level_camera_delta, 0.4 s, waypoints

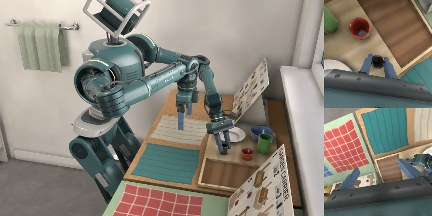R 88 589 1092, 0 100 0, 31 0 95, 110. L 275 806 1235, 24 88 -40, -86 -1 -51, 32. Base. Camera 1616, 0 45 90, 100 0 0

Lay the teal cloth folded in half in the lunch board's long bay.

R500500500 L500504500500500501518 B500500500
